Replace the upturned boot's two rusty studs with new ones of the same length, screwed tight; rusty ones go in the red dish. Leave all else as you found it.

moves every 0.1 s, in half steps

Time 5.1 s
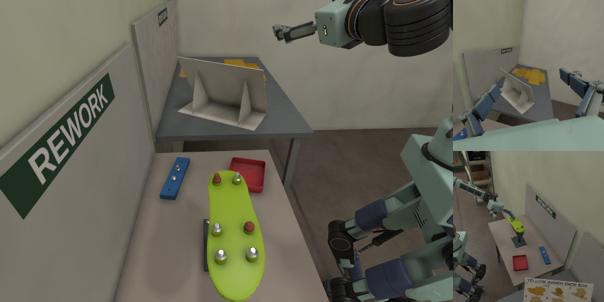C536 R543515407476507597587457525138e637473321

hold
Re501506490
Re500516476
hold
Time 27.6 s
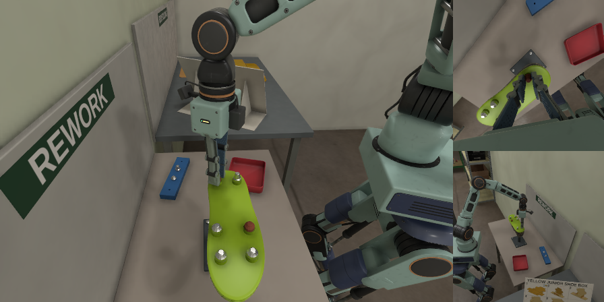C536 R495587350501600499539500592017e572477343

hold
R501500499500500500510
R500500500500500500508
hold
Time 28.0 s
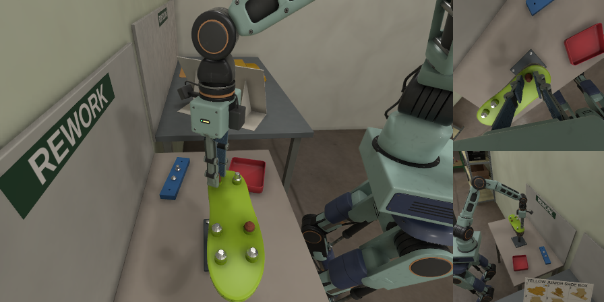C536 R495587350501600499539500592026e572477343

R501500501
R503500500500506500500
R500496500500542500500
R497492500500584500500e505510474
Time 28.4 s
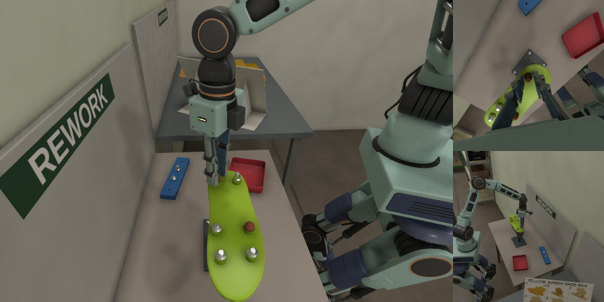C536 R495586350501600499559500581026e572477343

R499496499500606500500e503516465
R501500499500608500500
R500500500500610500500e501520463
R500502500499610499500
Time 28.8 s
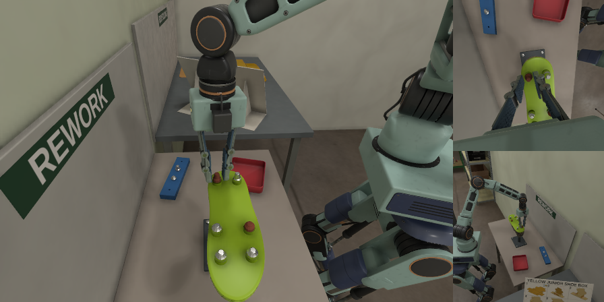C536 R495586350500600499599500512026e573481335

R500502500500610500500e500526462
R501500501500610500500
R501500499500610500500e498530460
R500502500499610499500
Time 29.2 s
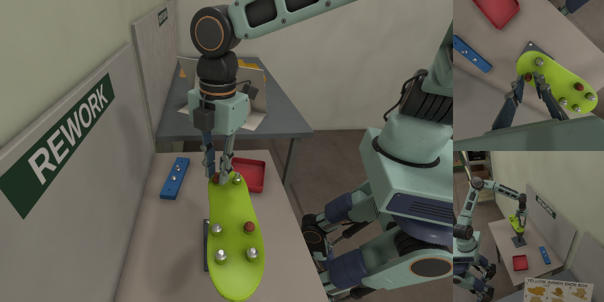C536 R495586350500600499575499434026e574487327

R499502499499610499500e496534463
R500502500501610499500
R500502500501610499500e497536465
R500502500500610500500
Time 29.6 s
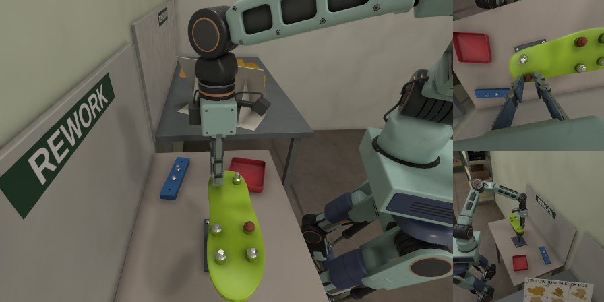C536 R494586350501600499501499400026e573494319

R500500500500610500500e496536469
R500500500500608500500
R500502500500608500500e493538475
R501502501500610500500
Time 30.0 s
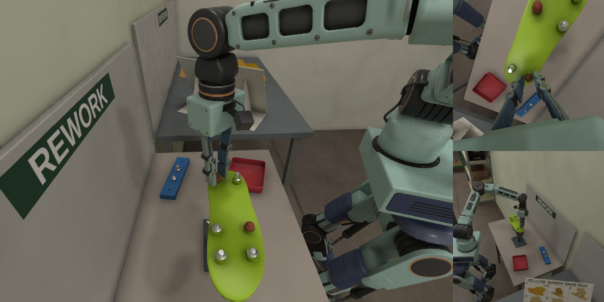C536 R494586350501600499427500432026e572502313

R500502500500610500500e493538478
R500502500500608500500
R500502500500610500500e492536482
R500500500500608500500
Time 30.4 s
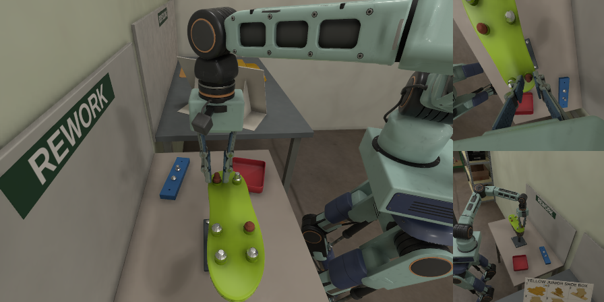C536 R494586350501600499400501508026e571510308

R500500500500610500500e494534486
R500502500499610501500
R500502500500610500500e492536488
R500500500500608500500
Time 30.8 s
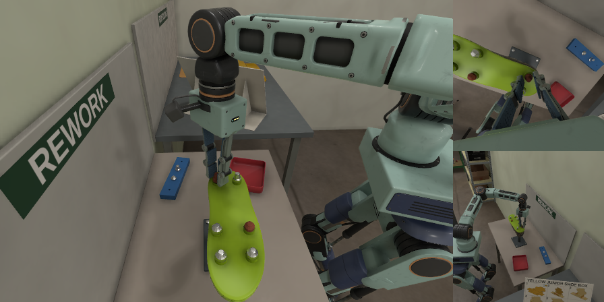C536 R494586350500600499440501580026e569517305

R500502500500610500500e494530492
R500500500500604500500
R500500500500566500500
R500500500499524499500
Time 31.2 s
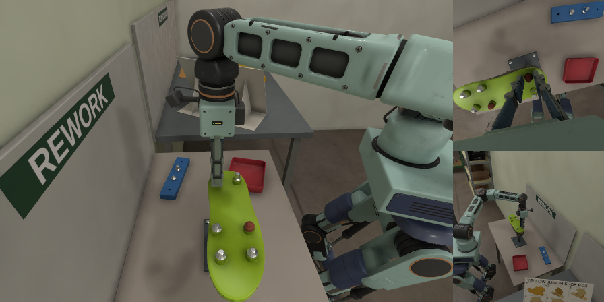C536 R494587350500600499496501600026e568522304

hold
R500500500500500500487
hold
hold
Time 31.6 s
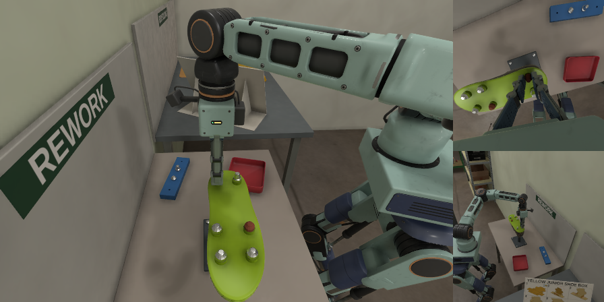C536 R494587350500600499497501600018e568522304

hold
hold
R500500500500498500493
R500500500500494500504e500506497
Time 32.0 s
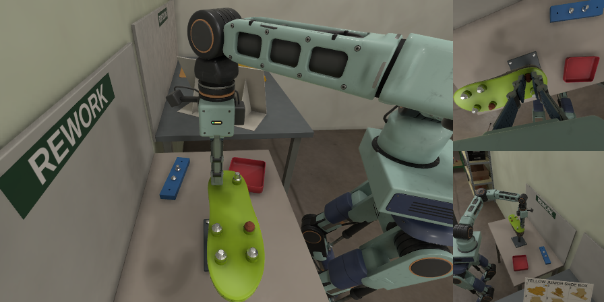C536 R494587350500600499496501600017e568522304

R500500500500458500500e503494500
R500500500500416500500e504480504
R500500500500396500500
R500500497500390500500e509470508
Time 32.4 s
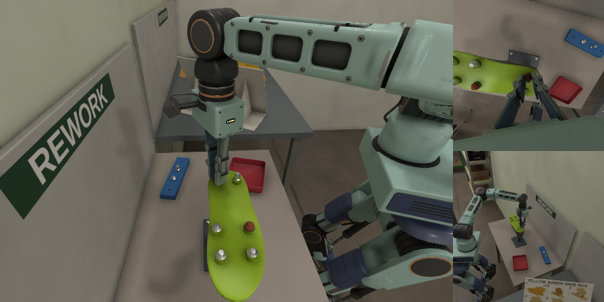C536 R494587350501600499438501578017e569518305

R500500497499390501500e506476508
R500500497499390501500
R500500497500390500500
R500500497500392500500e505466515
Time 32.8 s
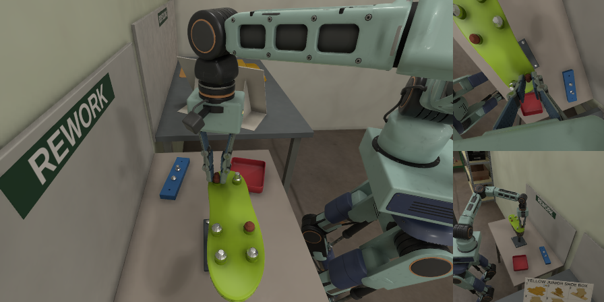C536 R494587350500600500400500506017e570512308

R501500499499392499500
R501500499499392499500e505468518
R501500499499390501500
R501500499500390500500e505464521
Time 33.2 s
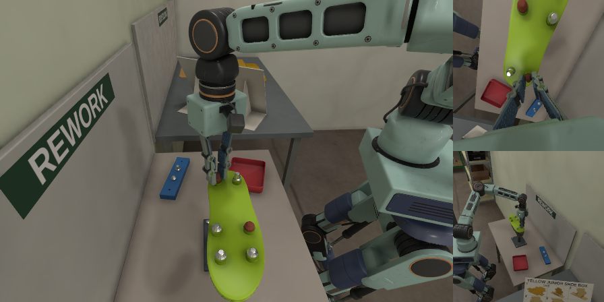C536 R494587350500600500428500430017e572504311

R500500497499390499500e501466523
R501500499499390499500
R501500499500390500500e504464528
R501500499500390500500
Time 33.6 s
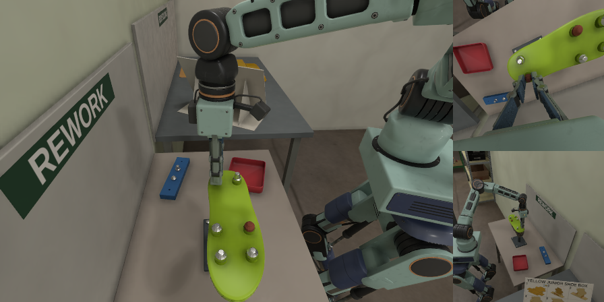C536 R494587350500600500503500400017e573496317

R501500499499392499500e503466532
R500500500499390499500
R500500500500390500500e501468534
R500500500500390500500
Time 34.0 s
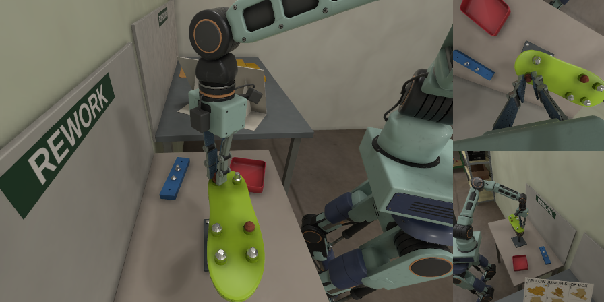C536 R494587350501600499577499436017e573489324

R500500500500392500500e500472535
R500498500500390500500
R500498500500392500500e500476535
R500496500500392500500
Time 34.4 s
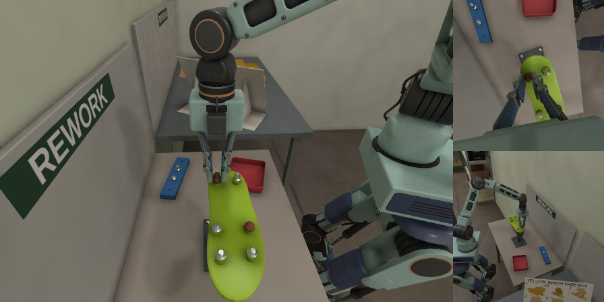C536 R495587350501600499600499503017e573483332

R500496500500390500500e500478535
R500494500500390500500
R500492500500392500500e501482534
R500492500499396501500e500482538
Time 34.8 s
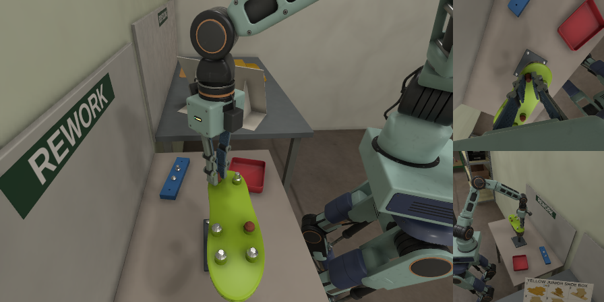C536 R495587350501600500557500582017e572479340

R499490499499434501500e501484531
R499490499499476501500
hold
hold
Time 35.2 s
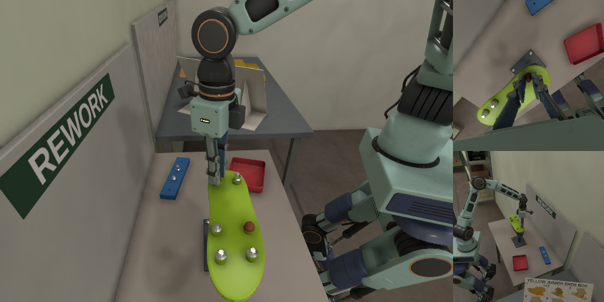C536 R495587350501600499539500592017e572477344

R500500500500500500500
hold
hold
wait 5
R500500500500500500510
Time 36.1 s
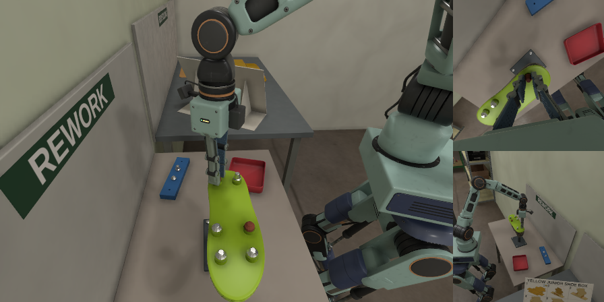C536 R495587350501600499539500592017e572477344

R500500500500500500508
hold
hold
R500500500500508500500
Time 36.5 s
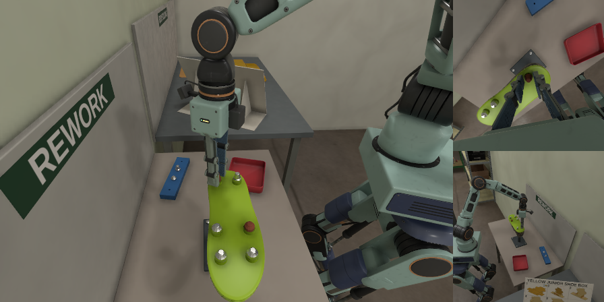C536 R495587350501600500539500592026e572477344

R500496500500546500500
R500492500500588500500e506508476
R500494500500606500500e504514466
R499500499500610500500
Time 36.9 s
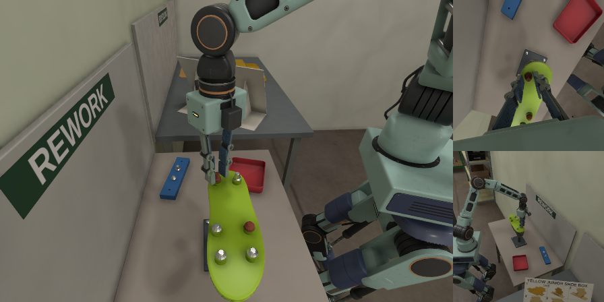C536 R495585350501600499581500558026e573479339

R500502500500610500500e501520463
R500502500500608500500
R500500500500608500500e500524462
R500500500500608500500
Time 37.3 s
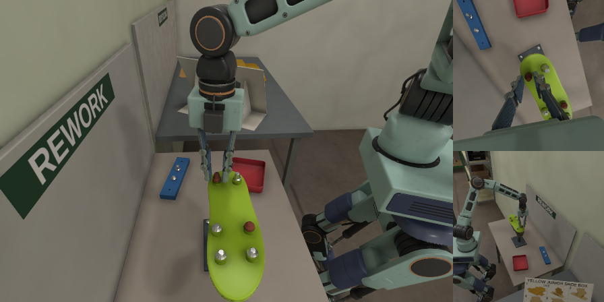C536 R495586350500600499599499489026e573483332

R500502500500610500500e500528462
R500502500499610499500
R500502500499612499500e496532463
R500502500500610500500
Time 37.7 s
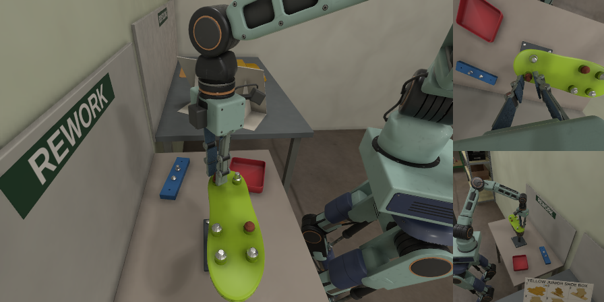C536 R494586350500600499549499413026e573489323

R501502499501608499500e497536465
R500500500500608500500
R499500501500610500500e496536469
R501500501499610499500
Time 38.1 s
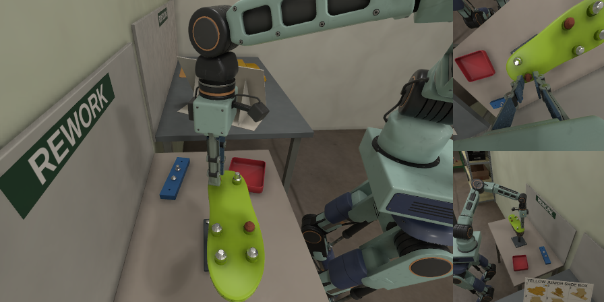C536 R494586350500600499469499405026e573497316

R501502499499610499500e493540472
R500502500500608500500
R500502500500608500500
R500502500500608500500e494536480
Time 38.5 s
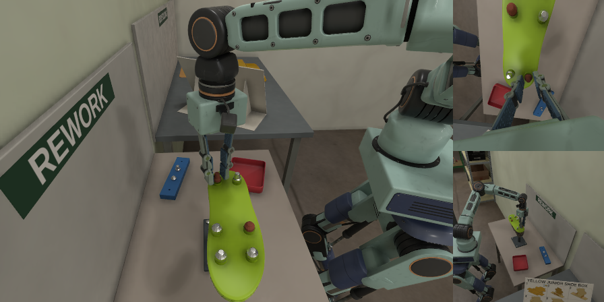C536 R494586350500600499409500459026e572505311

R500502500500610500500
R500502500500610500500e492538482
R501500501499610499500
R500500500500610500500e491536486
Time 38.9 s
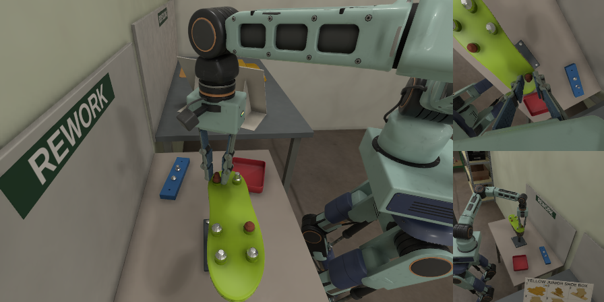C536 R494586350500600499409501541026e570513307

R500500500500610500500
R501502499500610500500e493532490
R500502500500608500500
R499502501500602500500e493528493
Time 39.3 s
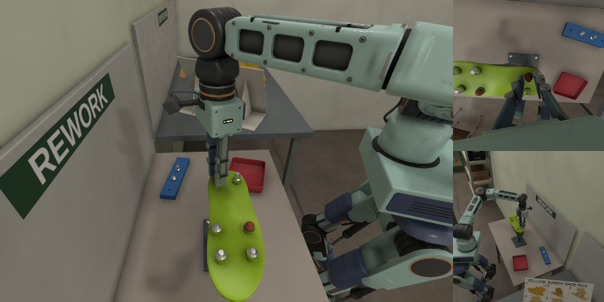C536 R494586350500600499469501595026e569520305

R500500500500564500500
hold
hold
R500500500500500500487
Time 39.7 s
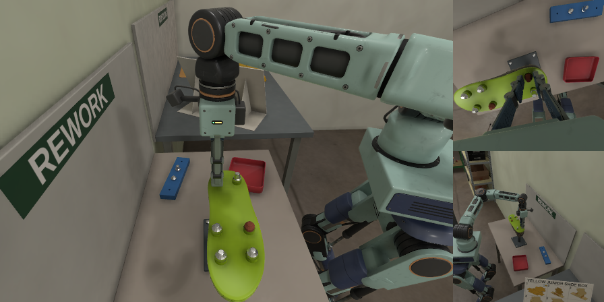C536 R494586350500600499497501600026e568522304

hold
hold
hold
hold
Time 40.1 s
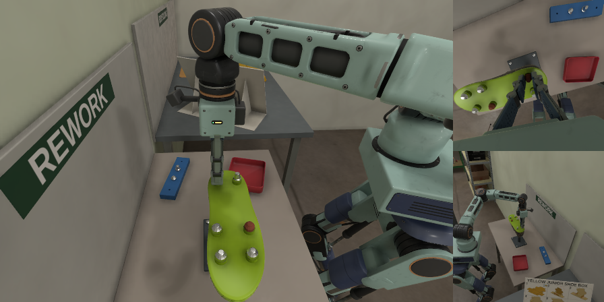C536 R494586350500600499497501600018e568522304

R500500500500500500493
R500500500500492500504
R500500500500454500500
R500500500500412500500e503480506
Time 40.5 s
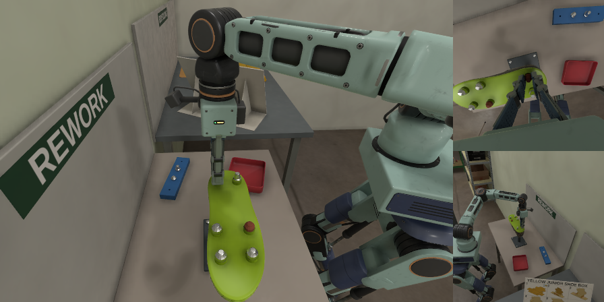C536 R494586350500600499482501598017e569520304

R499500499500394500500
R499500499500390500500e505470510
R499500499500390500500
R499500499500390500500e505470513
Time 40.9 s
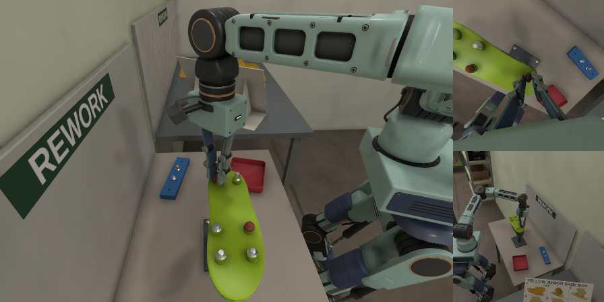C536 R494586350500600499416501554017e570514306

R499500499500390500500
R500500497500390500500e505468515
R500500497500390500500
R500500497500390500500e506466520
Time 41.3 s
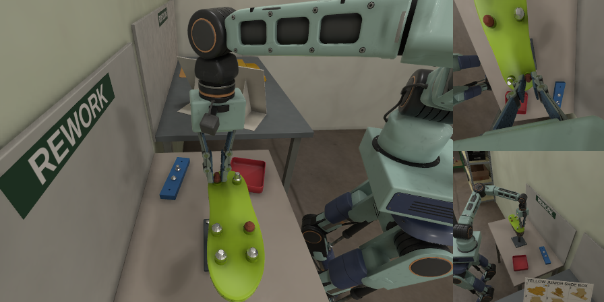C536 R494586350500600499401500484017e571507310

R501500499500390500500
R501500499499388499500e504464523
R501500499499390499500
R501500499500392500500e504464528
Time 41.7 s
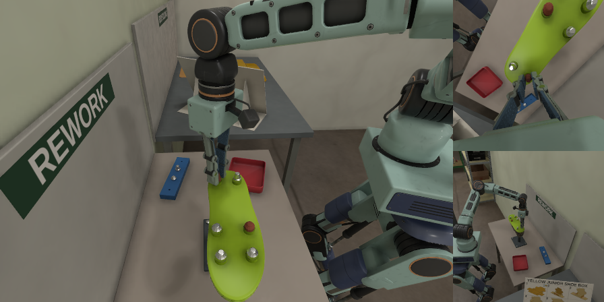C536 R494586350500600500455500411017e572499315

R501498499500390500500
R500498500499390499500e501466531
R500498500499390499500
R500498500500390500500e501468534
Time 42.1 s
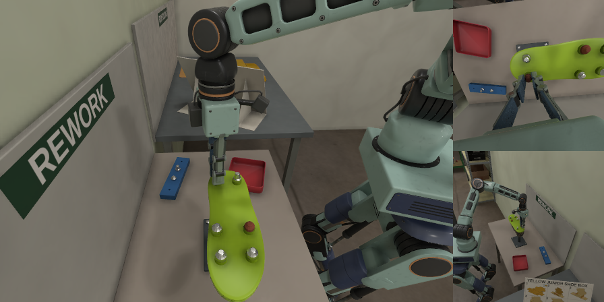C536 R494586350501600499536499407017e573491322

R500498500500390500500
R500498500500392500500e500470535
R500498500500390500500
R500498500500390500500e500474535
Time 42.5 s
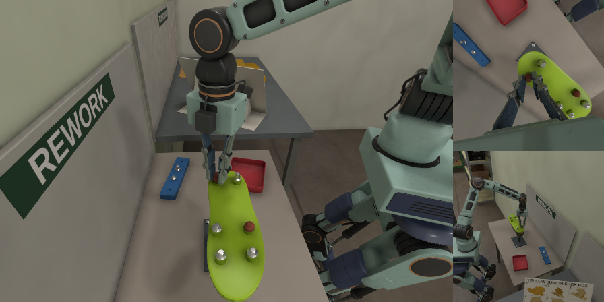C536 R495586350501600499593499464017e573485330

R500498500500390500500
R500496500500390500500e501478537
R500494500500390500500
R500494500500392500500e500480535
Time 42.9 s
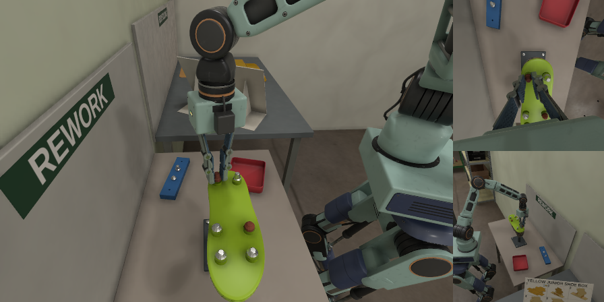C536 R495586350501600500589499545017e573480338

R500492500499390501500
R500490500499396501500
R497490500500438500500
hold
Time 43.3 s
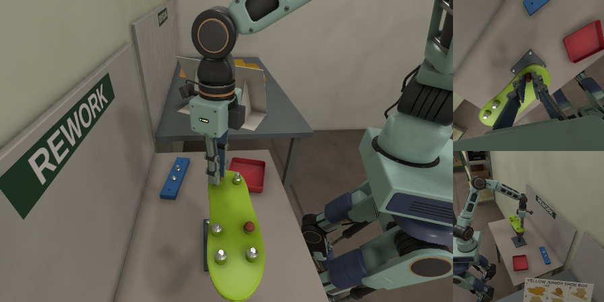C536 R495586350501600500540500592017e572477345

R499490499499498501500
R499490499499500501500
hold
R500500500500500500500
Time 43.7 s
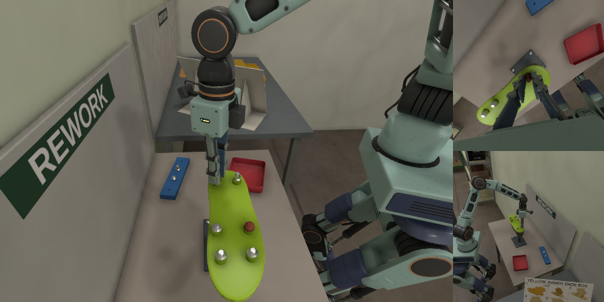C536 R495586350501600500538500592017e572477345

hold
hold
hold
R500500500500500500500
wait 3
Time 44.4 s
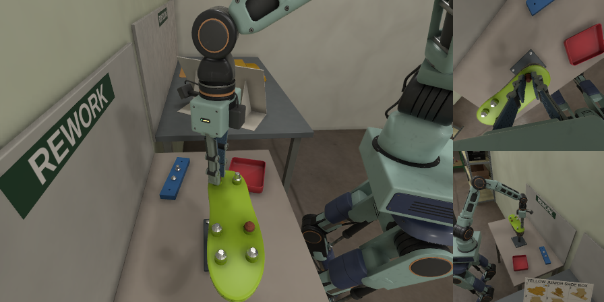C536 R495586350501600500538500593017e572477345

R500500500500500500510
R500500500500500500508
hold
hold
hold
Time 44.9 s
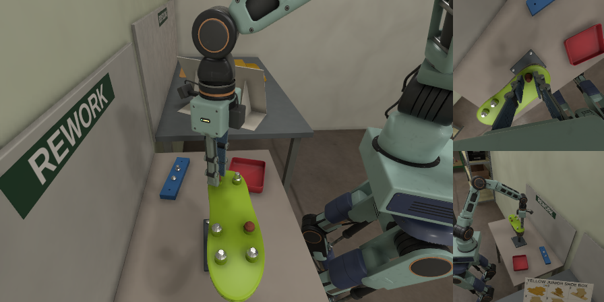C536 R495586350501600499538500593026e572477345

R500498500500530500500
R500494500500576500500
R500494500500602500500e504512469
R499496499500608500500
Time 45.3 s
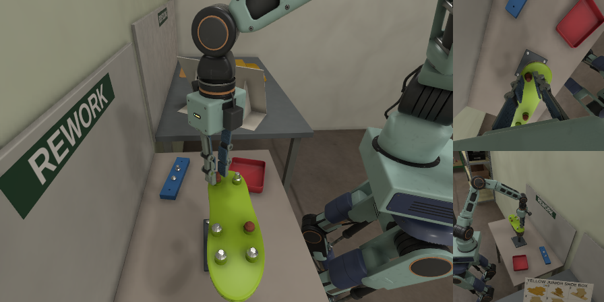C536 R495586350501600499576500565026e573478341

R499500499500612500500e503518462
R500500500500610500500
R501502499500608500500e501522463
R500502500500610500500
